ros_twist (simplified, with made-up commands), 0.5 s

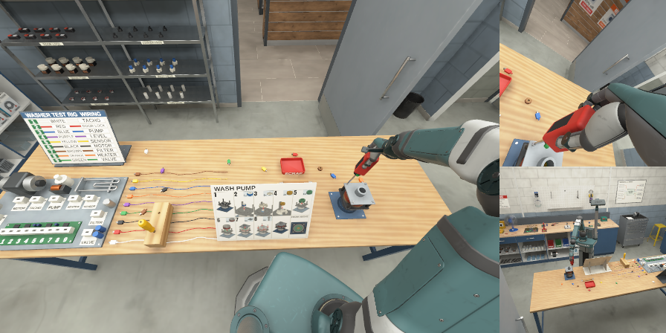R 613 79 328, -1 -6 -100, 98 20 -2, 35, tips 28 16 127, 25 66 123, 5 65 121. Base. Head 35 56. Camera -1 214 915, 46 32 -83, 57 -82 0

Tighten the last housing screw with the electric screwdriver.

twist: {linear: {x: 0.000, y: 0.000, z: -0.027}, angular: {x: 0.00, y: 0.00, z: 0.00}}
gripper: {position: 0.020}
thumb: {thumb_x: 0.000, thumb_y: 0.000, thumb_z: 0.000}
index: {index_x: 0.000, index_y: 0.000, index_z: 0.000}
middle: {middle_x: 0.000, middle_y: 0.000, middle_z: 0.000}
cmd_vel: {linear: {x: 0.000, y: 0.000}, angular: {z: 0.000}}
head: {pan: 0.00, tilt: 0.00}
